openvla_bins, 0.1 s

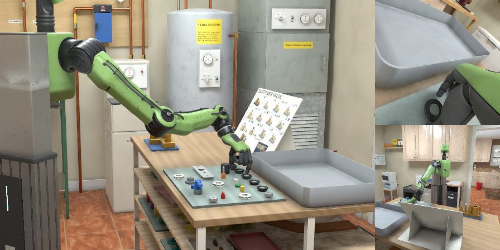R 201 169 2129, -1 98 18, 75 12 -65, 34, tips 15 13 124, 15 80 125, 6 44 74, -10 40 66. Base. Camera 1401, 0 -98 -18

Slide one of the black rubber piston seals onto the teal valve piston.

128 128 128 128 128 128 79 128 132 128 128 125 128 128 128 128 128 128 128 128 128 128
